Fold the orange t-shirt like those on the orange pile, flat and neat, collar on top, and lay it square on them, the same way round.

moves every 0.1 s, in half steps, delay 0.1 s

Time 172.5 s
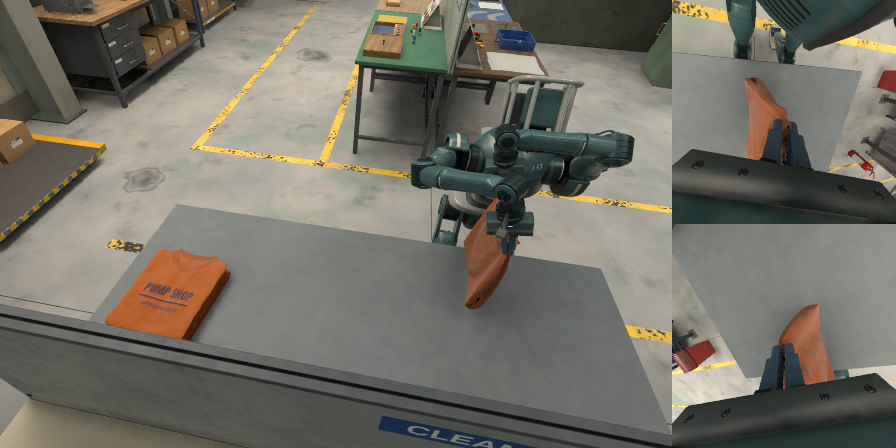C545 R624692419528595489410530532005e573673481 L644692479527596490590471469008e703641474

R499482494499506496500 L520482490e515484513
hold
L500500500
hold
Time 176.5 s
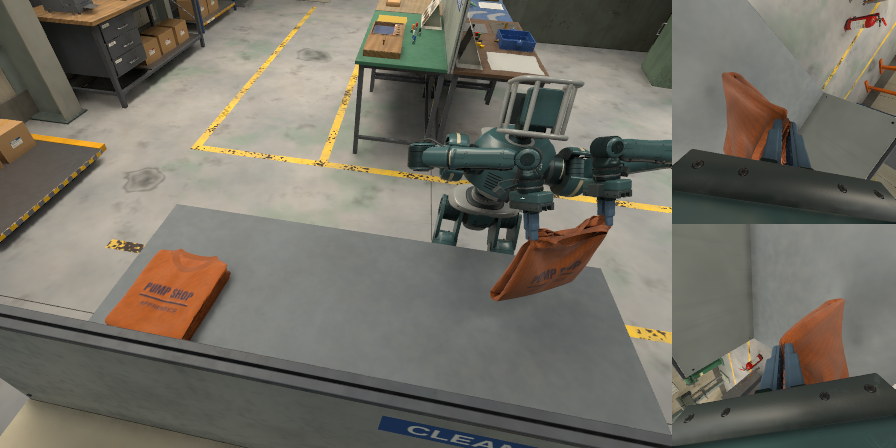C545 R638681421512580442484559579005e571662489 L700681434512581442516441421008e766650478

R525498512494522499500 L532498465494522499500
R522500510496520499500 L529498468494520499500
R520500510496518499500 L525498471494518499500
R521500512496516499500 L523498473494516501500
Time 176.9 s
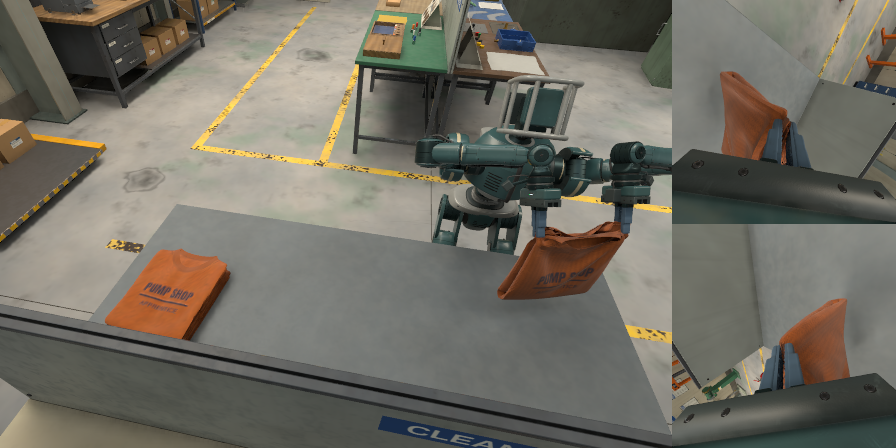C545 R643681423504578437496563578005e576658488 L707681426504578438504438422007e775658479

R520500510496516501500 L521498474496514501500
R520498510498516500500 L522500475496514499500
R520498510498516498500 L520500476496516501500
R520500510496514499500e527480501 L518500478496516501500
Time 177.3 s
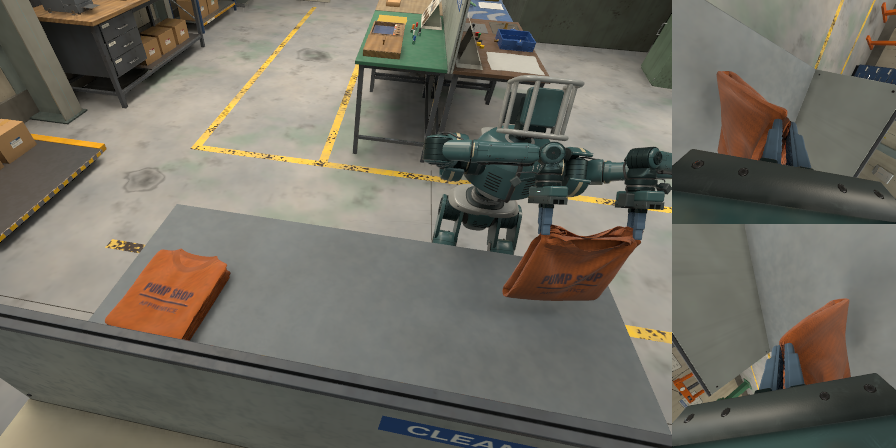C545 R648680426496577436506564576005e582655487 L712681421496576435495435424007e780664481

R518500509496514501500 L516500479496514499500
R516500509496516501500 L513498481496514501500
R516500509496516501500 L509498484496514501500
R511500506 L506500491
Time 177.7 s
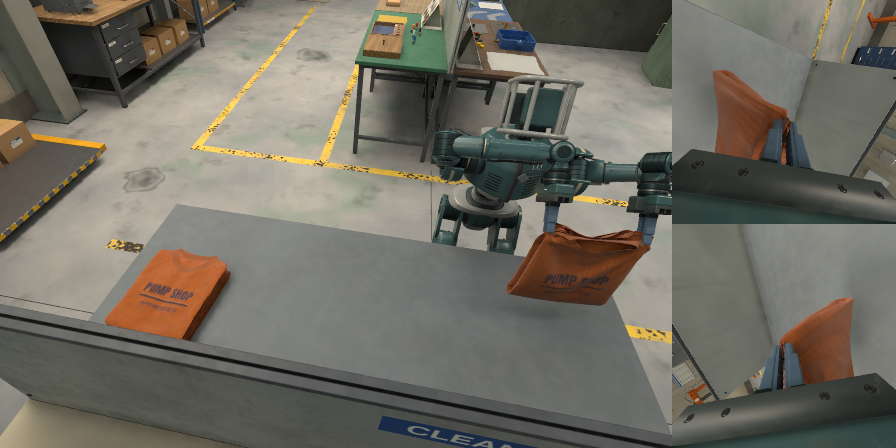C545 R652681428488574434514567573005e588651487 L715681416489575434487433427007e784668482

L501500496498504500500
hold
hold
L500498502
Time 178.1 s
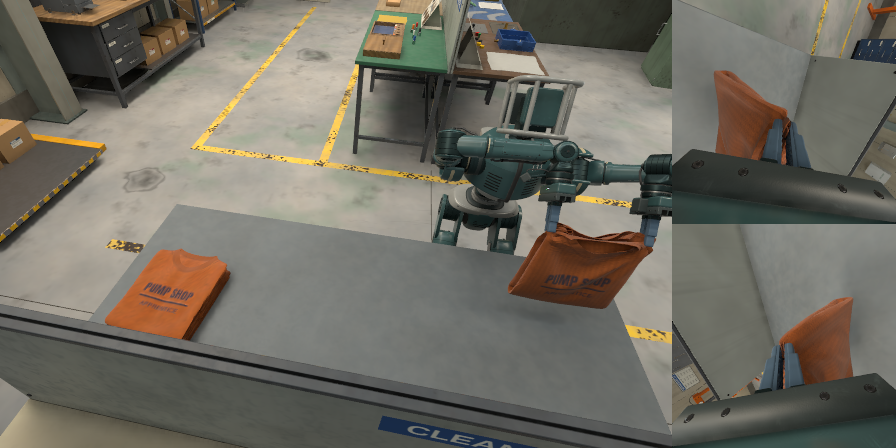C545 R652681428487574434514567573005e589651487 L715681416487574434486433427007e784669483

hold
L498498502
L498498502
hold
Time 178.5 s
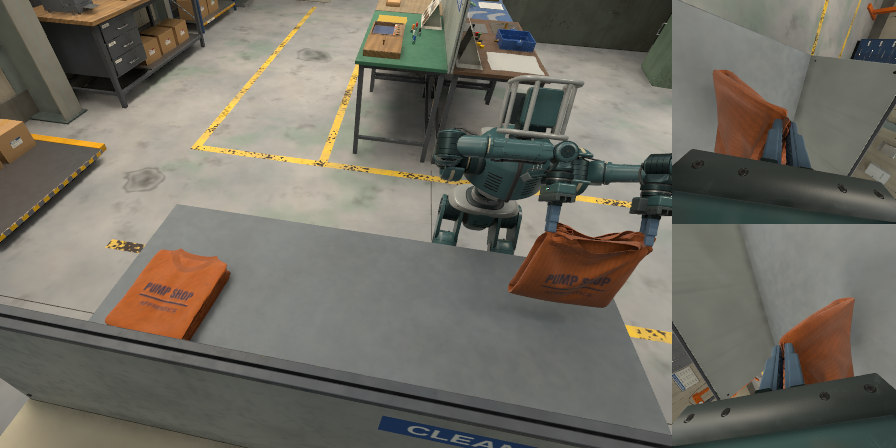C545 R652681428488574434514567573005e589651487 L715681416487574434486433427007e784669483

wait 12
B500499500
B500497500
B500496500
B501495499
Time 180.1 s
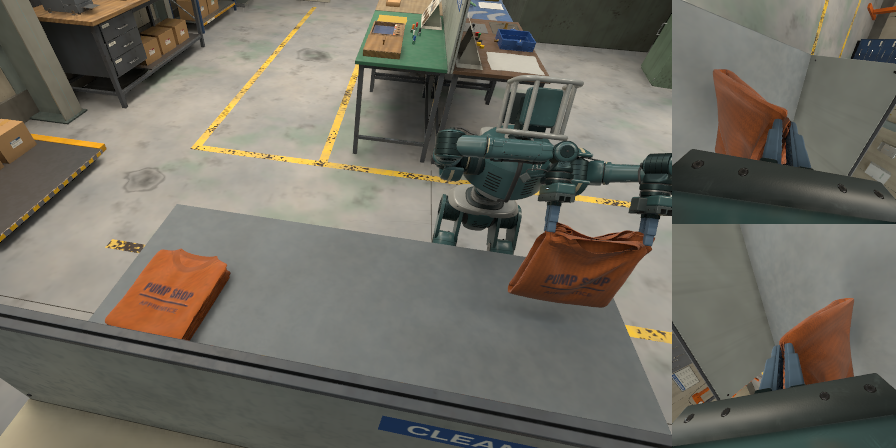C545 R651681428488574434514567573005e588651487 L714681416487574434486433427007e783669483

B501493499
B501491499
B500490499
B501489499
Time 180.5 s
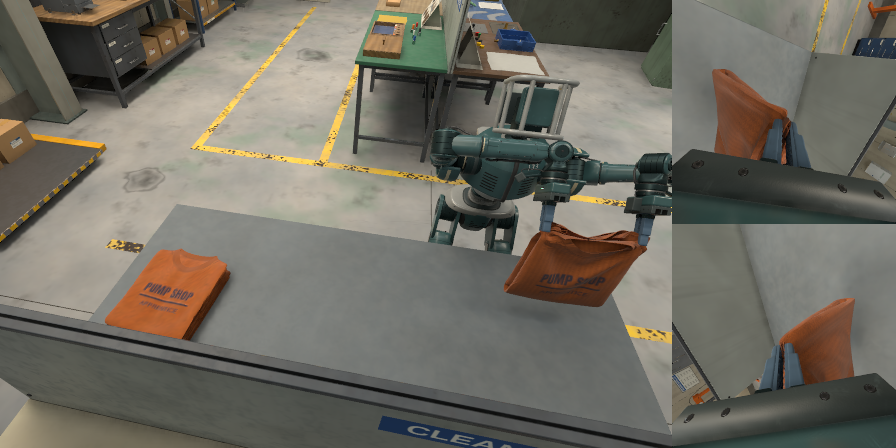C545 R647681429487574434514567573005e584651488 L709681417487574434485433427007e779669483

B501488499
B501486499
B501484499
B501483499
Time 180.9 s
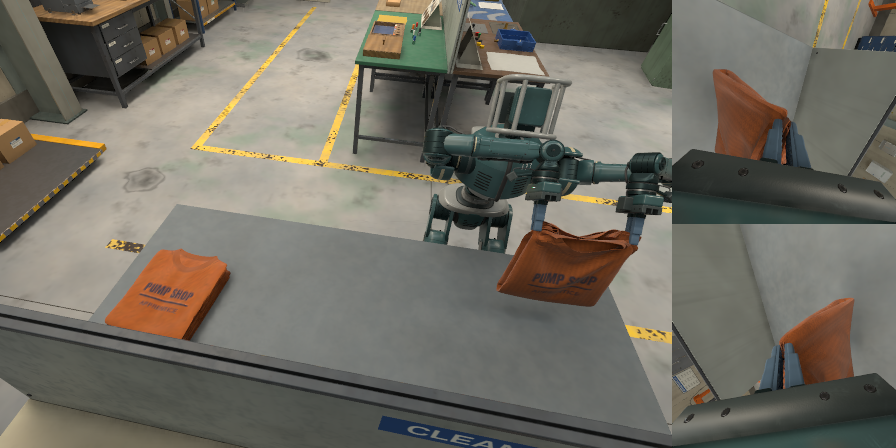C545 R641681429487574434514567573005e578651488 L703681417487574434485433428007e773669483

B501482499
B502481498
B502479498
B502478498
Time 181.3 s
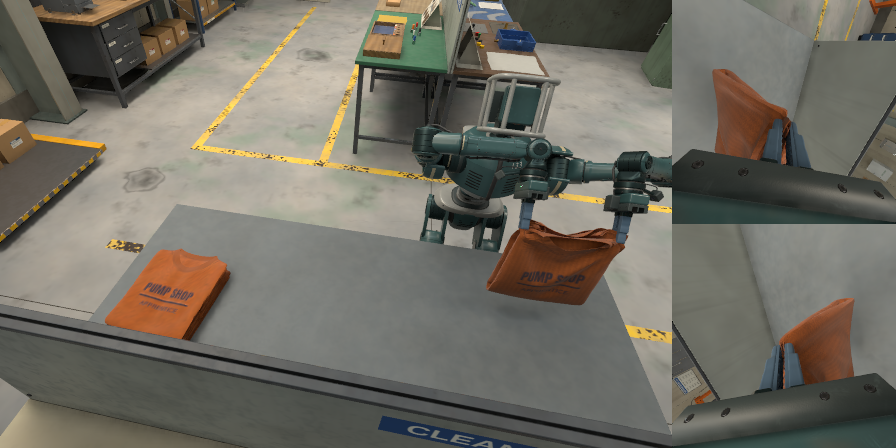C545 R632681430487574434515567573005e569651490 L694681418487574434485433428007e764669483

B502476498
B502475498
B502474498
B502474498
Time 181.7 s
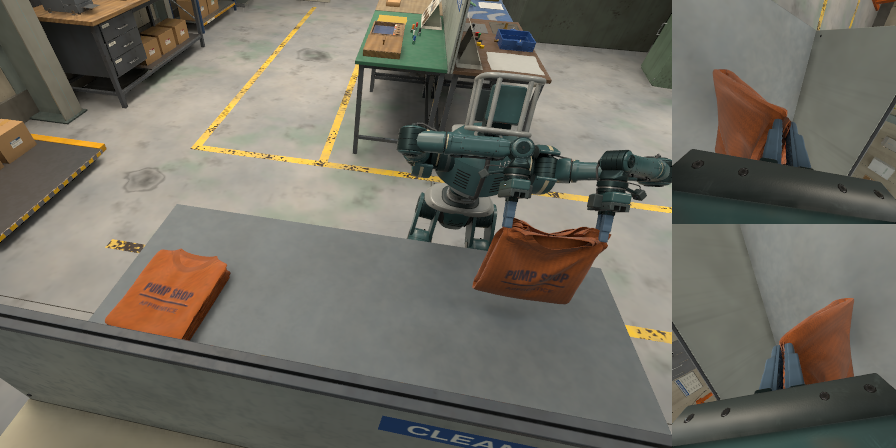C545 R620681432486574435515567573005e558651492 L682681419486574434484433428007e752669484

B502473498
B502471497
B502469497
B502469497
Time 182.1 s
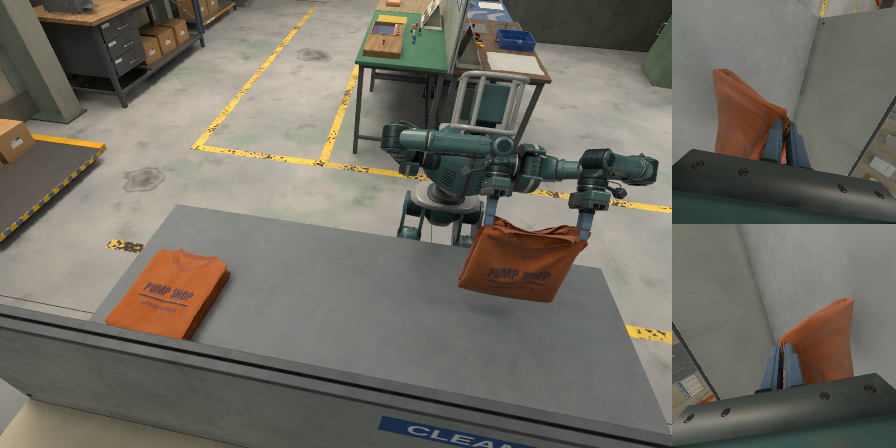C545 R606681434486574435516567573005e544651494 L668681420486574434484433428007e739669485

B502468498
B503467498
B503466497
B502466497
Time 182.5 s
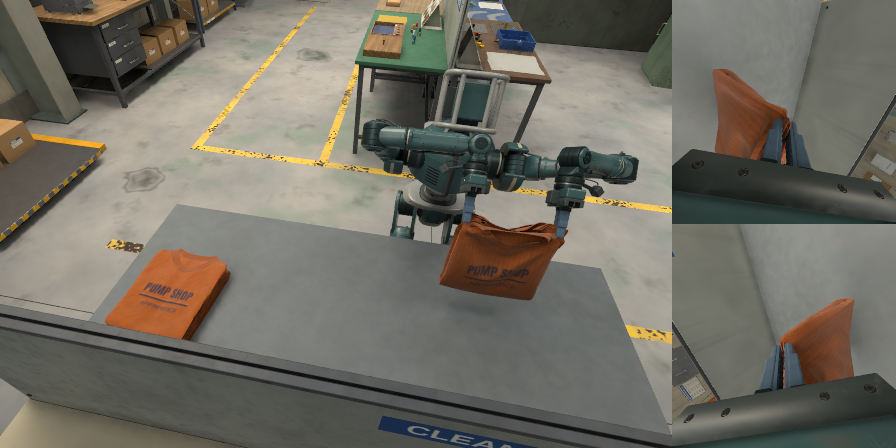C545 R591681436485574435516567572005e529651497 L652681422485574434483433428007e724669486

B502465497
B503464497
B503464497
B503463497
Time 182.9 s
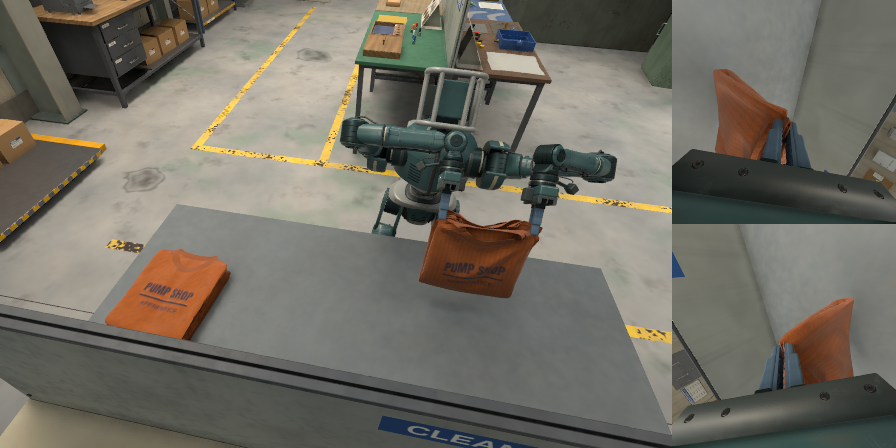C545 R574681439485574435517567572005e513651500 L635681424485574435482433428007e708669488

B503462497
B503462497
B503462496
B503461496
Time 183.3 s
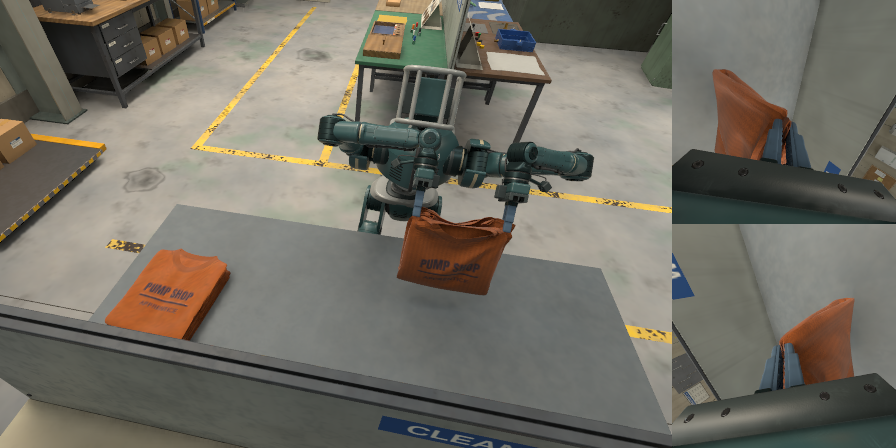C545 R555681441484574435518567572005e495651504 L617681426484574435482433428007e690669489

B503461497
B503461497
B503460497
B503460497
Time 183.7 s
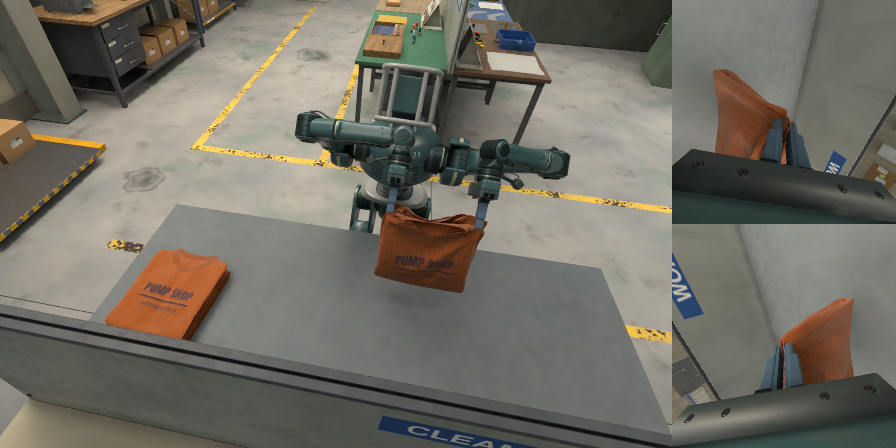C545 R537681445483574435519567572005e477651507 L599681429483574435481433428007e672669491

B503460496
B503459496
B503459497
B503460497
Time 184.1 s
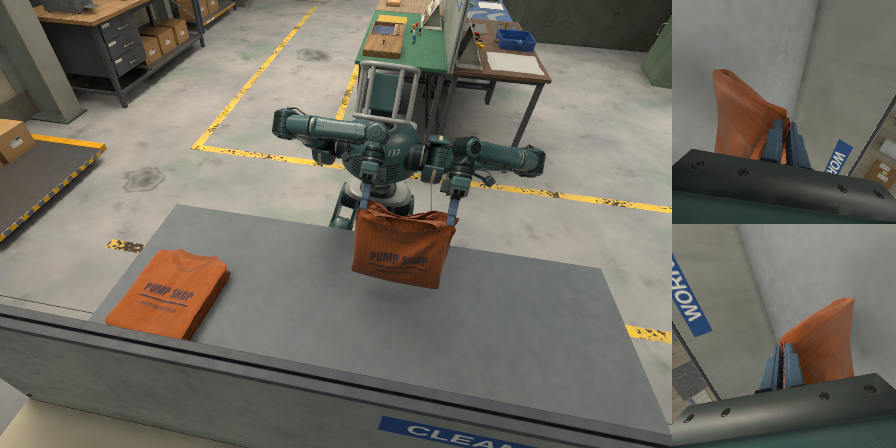C545 R518681448483574435519567572005e459651512 L579681432482574435480433429007e653669493

B503460497
B503460497
B503461496
B503461496
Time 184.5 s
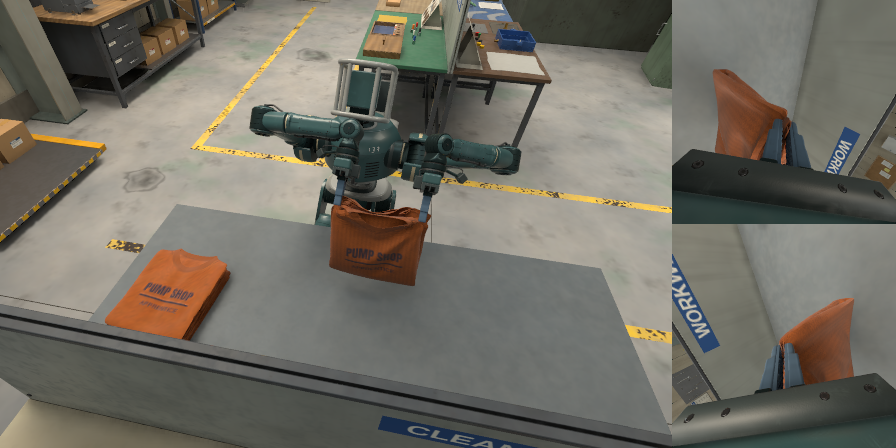C545 R499681452482574436520567572005e441651516 L560681435482574435479433429007e635669495

B503461497
B502461497
B502461497
B503462497
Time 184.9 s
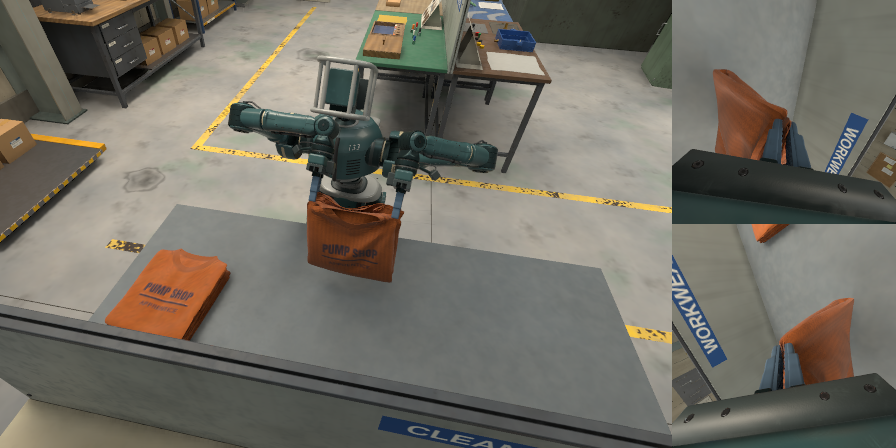C545 R481681456481574436521567571005e423651520 L542681438481574435479433429007e617669498

B503463497
B503464497
B503464497
B503464497
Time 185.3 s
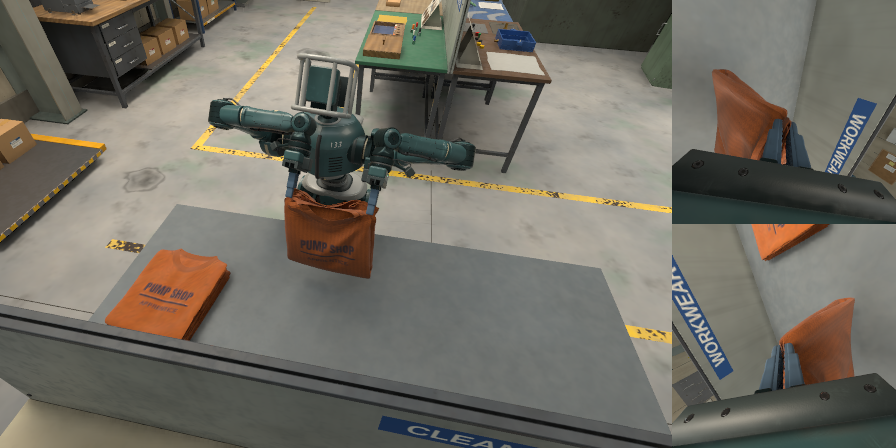C545 R463681459481574436522567571005e407651524 L524681441481574436478433429007e600669500

B502465497
B502466497
B503467497
B503468497
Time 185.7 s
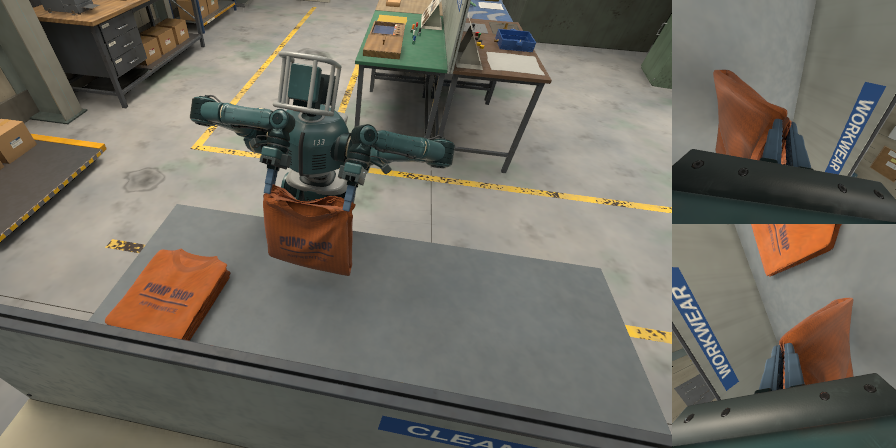C545 R447681463480574436522567571005e391651529 L508681445480574436478433430007e584669502

B502469497
B502470498
B502471498
B502472497
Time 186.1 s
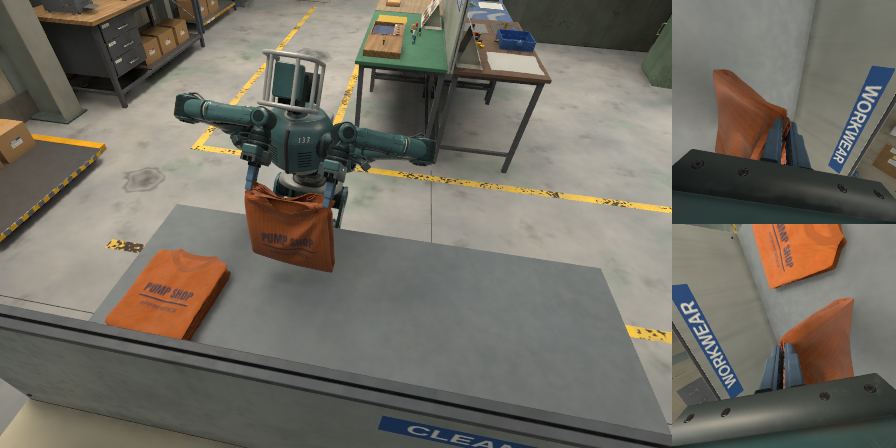C545 R433681467480574436523567571005e377651532 L494681447479574436477433430007e571669505

B502473497
B502474498
B502475498
B502476498
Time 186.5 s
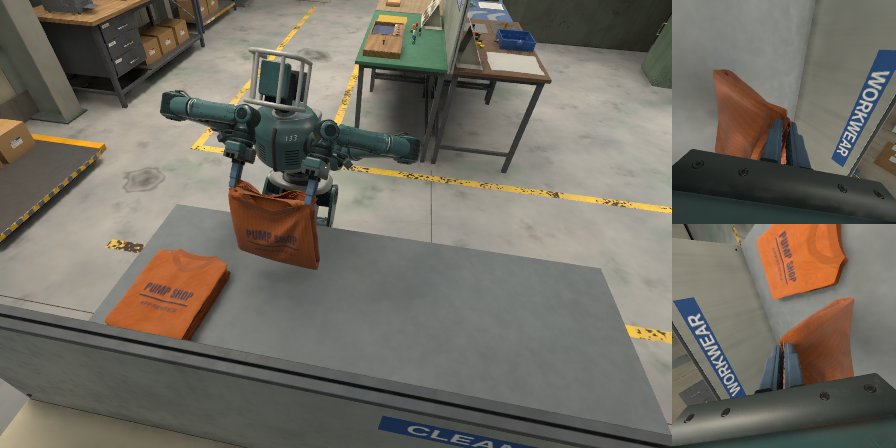C545 R421681470479574436523567571005e366651536 L481681450479574436476433430007e558669507

B502478498
B502479499
B501480499
B501481498
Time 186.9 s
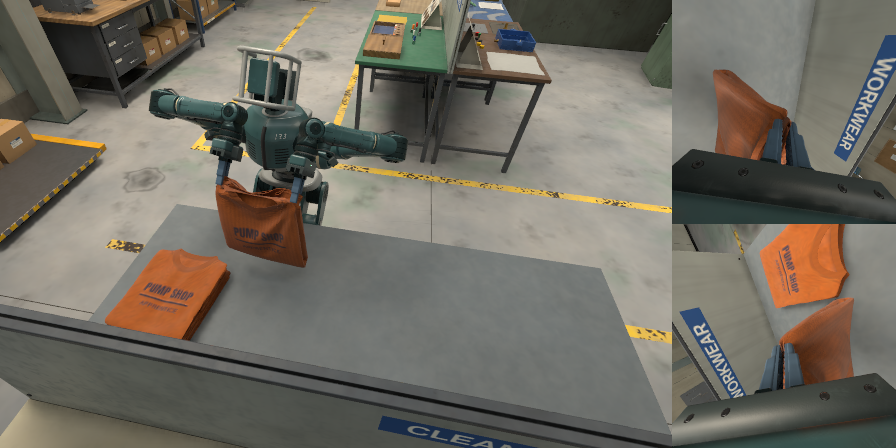C545 R411681472479574437524567571005e356651539 L471681452479574436476433430007e549669509

B501483498
B501484499
B501486499
B501487499
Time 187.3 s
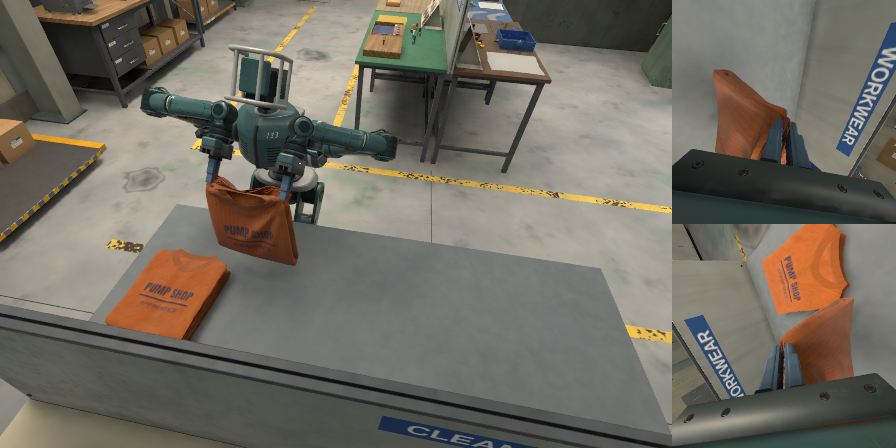C545 R403681474479574437524567570005e349651541 L464681454478574436476433430007e541669510

B501488499
B501490499
B501491499
B501493499
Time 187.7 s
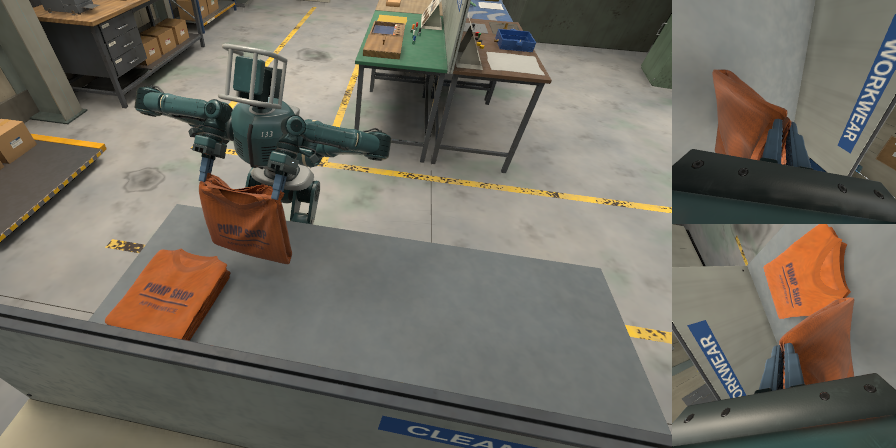C545 R398681475478574437524567570005e344651542 L459681455478574436476433430007e537669511

B501494500
B500495500
hold
B500499500
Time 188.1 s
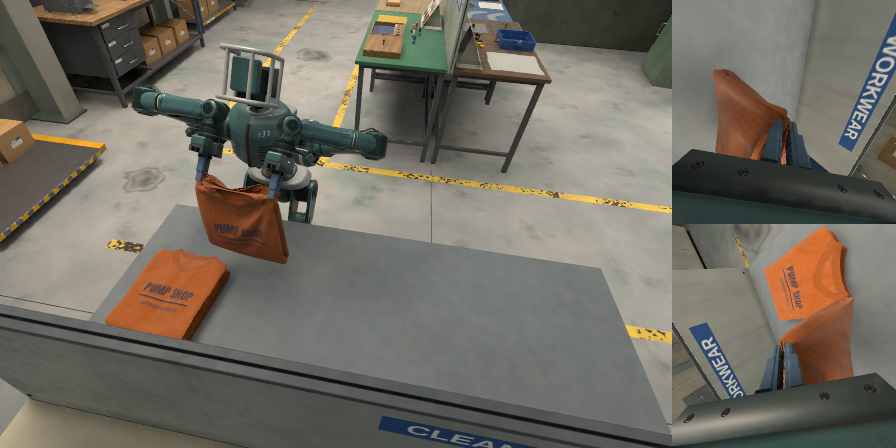C545 R396681476478574437524567570005e342651543 L456681455478574436475433430007e535669511

hold
hold
hold
hold
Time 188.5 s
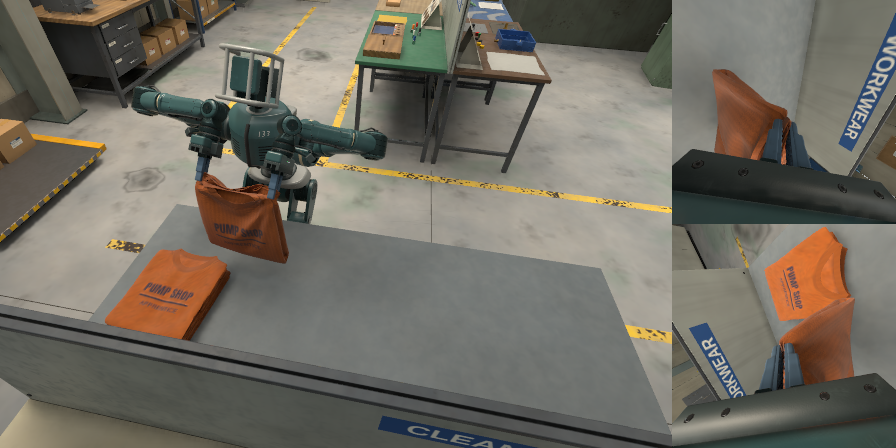C545 R396681476478574437524567570005e342651543 L456681455478574436476433430007e534669511

hold
hold
hold
hold
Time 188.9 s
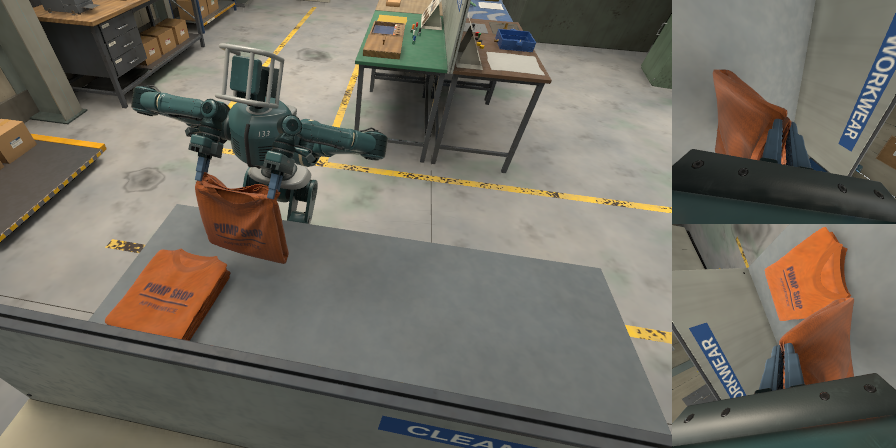C545 R396681476478574437524567570005e342651543 L456681455478574436476433430007e534669511

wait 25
B501499501
B506494507
B514486516
B521480524
B523477527
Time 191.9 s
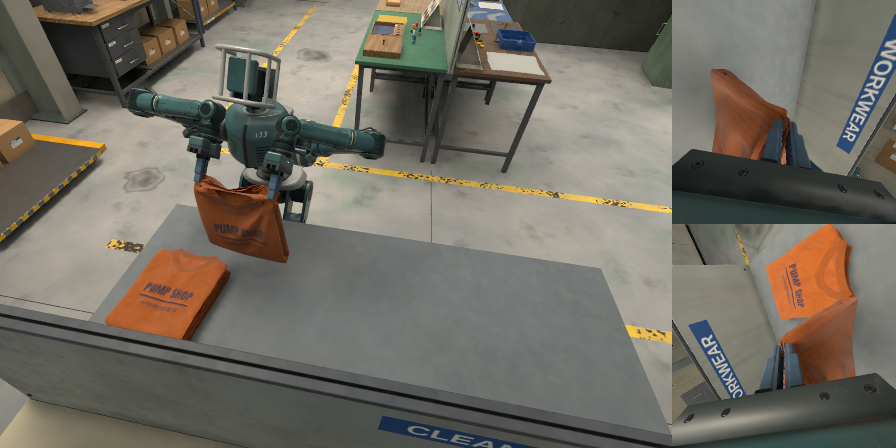C545 R395681471481574436521567571005e337651536 L456681453481574435479433429007e531669512

B521479524
B514486516
B505495507
hold
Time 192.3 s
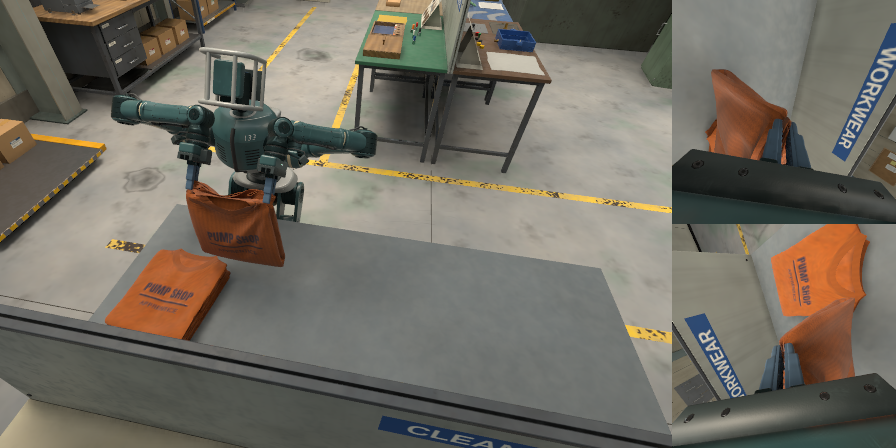C545 R392681465485575435518567572005e332651526 L454681450485574435482433428007e527669514

hold
hold
hold
hold
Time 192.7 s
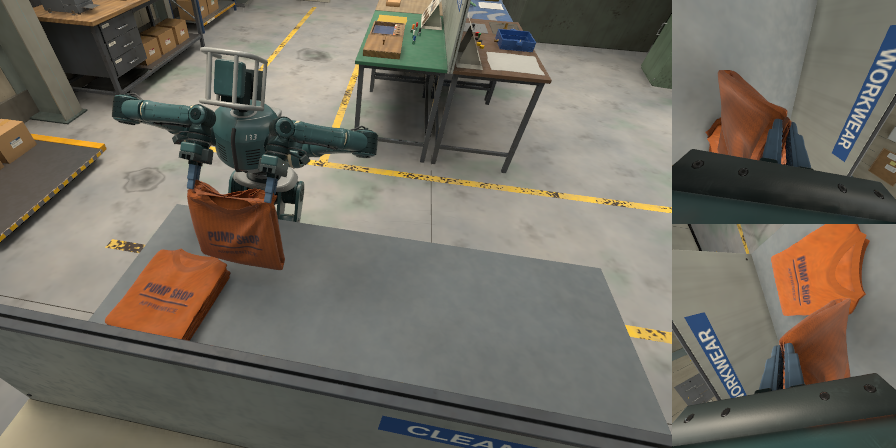C545 R393681465485574435517567572005e332651527 L455681451484574435482433428007e527669514

hold
hold
hold
R490500492498500500500 L490500492498500500500
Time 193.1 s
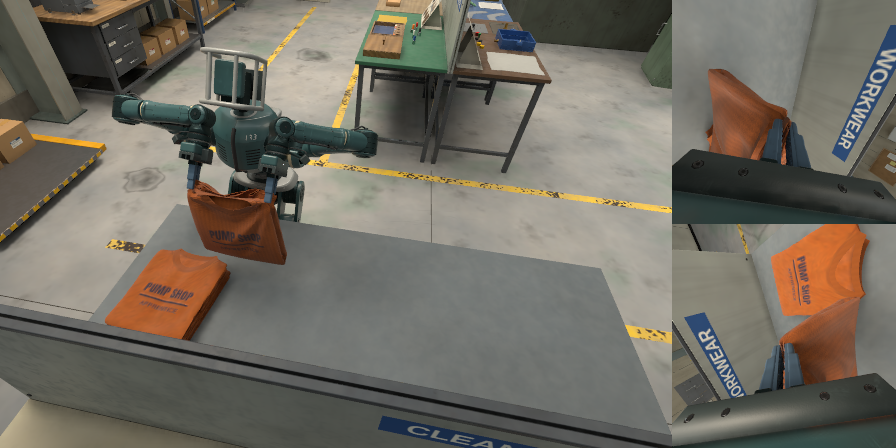C545 R393681465485574435517567572005e332651527 L455681451484574435482433428007e527669514

R480500484494500501500 L480500484494500501500
R473500482494500501500 L473500482494500501500
R471498482494500501500 L473500482494500501500
R473500482494500501500 L473502482494500501500
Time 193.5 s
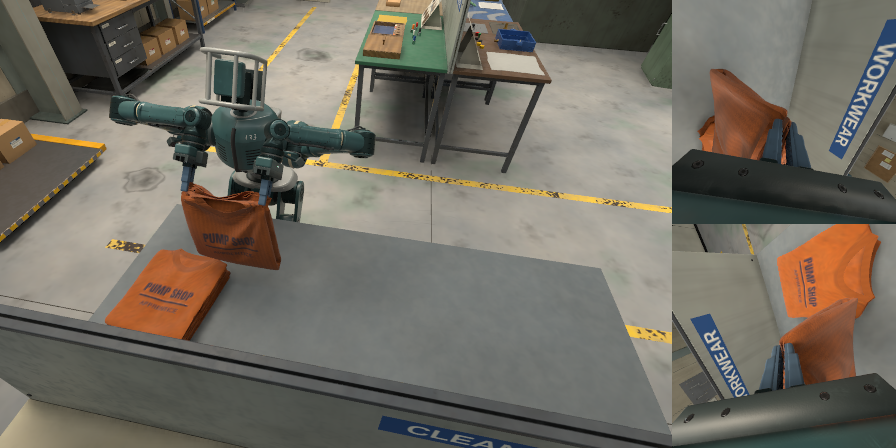C545 R388681462484572432516570570005e329652528 L450681447484571432483430431007e524667511

R473500480492500502500 L471502480494500501500
R470500478492500502500 L468502479494500501500
R466500479494500501500 L468500479492500502500
R466502477494500501500 L468500479492500502500
